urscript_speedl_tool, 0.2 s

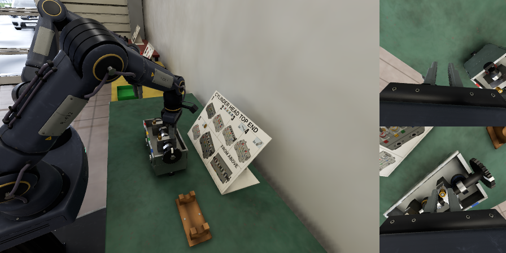R -49 461 591, 0 100 0, -24 0 -97, 21. L -260 423 870, 0 100 0, 84 0 -54, 23. Base. Camera 629, 3 58 82, 100 -5 0

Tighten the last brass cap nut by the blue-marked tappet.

speedl(in_tool([0.001, 0.000, -0.002, -0.01, 0.00, -1.75]), a=5) # right
rq_move(206) # right
speedl(in_tool([0.000, 0.000, 0.000, 0.00, 0.00, 0.00]), a=5) # left
rq_move(201) # left
set_base([0.000, 0.000, 0.00])
